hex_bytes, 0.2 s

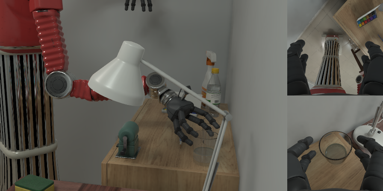R 195 394 1050, 62 50 -61, -70 0 -71, 95, tips 18 -56 147, 18 56 146, -18 56 147, -18 -56 147. L -26 28 1741, 0 100 0, 57 0 -82, 126, tips 18 74 147, 18 -74 147, -18 -74 147, -18 74 147. Camera 487, 1 25 97, 100 -2 0

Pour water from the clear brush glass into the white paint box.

7378038DF8008008003DF800800800800800800800800800800800800800800800800800800000800800800800800800800800800800800800
